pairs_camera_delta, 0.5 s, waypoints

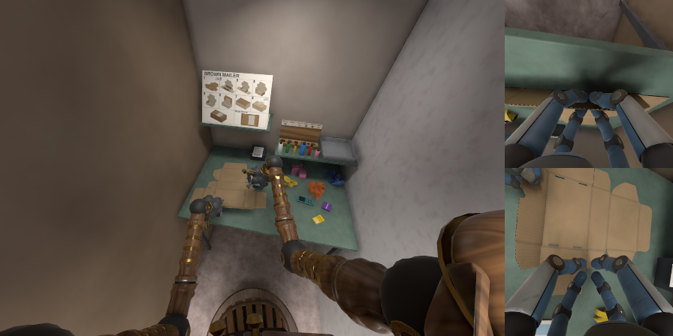R 0 98 1068, -39 43 82, 65 -50 57, 20, tips 0 -20 179, 20 0 179, 0 20 179, -19 0 179. L -217 237 1035, 8 21 98, -73 68 -8, 10, tips 0 15 179, 16 0 179, 0 -15 179, -16 0 180. Base. Head -8 47. Camera 972, 0 -67 -74

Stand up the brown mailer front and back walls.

R: position x=+0 y=+0 z=+0 thumb thumb_x=+0 thumb_y=+0 thumb_z=+0 index index_x=+0 index_y=+0 index_z=+0 middle middle_x=+0 middle_y=+0 middle_z=+0 ring ring_x=+0 ring_y=+0 ring_z=+0 | L: position x=+0 y=+0 z=+0 grip=-10 thumb thumb_x=+0 thumb_y=-30 thumb_z=-20 index index_x=-41 index_y=+0 index_z=-31 middle middle_x=+0 middle_y=+41 middle_z=-32 ring ring_x=+42 ring_y=+0 ring_z=-32 | base forward=+0 left=+0 turn_left=+0.0
